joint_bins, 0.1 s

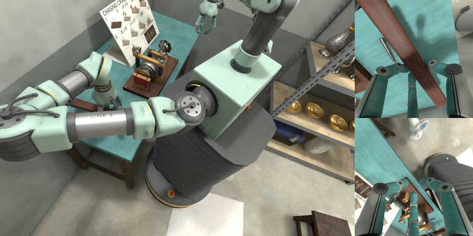R joints 110 66 -88 119 -120 131 47, 385 -337 1031, 0 0 -100, -76 65 0, 28, tips 0 -22 147, 19 11 147, -19 11 147. L joints 107 66 -114 136 -120 95 160, 340 297 881, 1 0 -100, -49 87 0, 27, tips 0 33 147, 11 -11 142, -11 -11 143. Torso joints 306. Base. Camera -83 478 1522, 27 -50 -83, -71 -68 18

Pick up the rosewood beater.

127 128 128 128 128 128 128 50 128 128 128 128 128 128 128 128 128 129 128 127 128 128 127 128 21 128 128 128 128 128 128 128 128 128 134 128 128 128
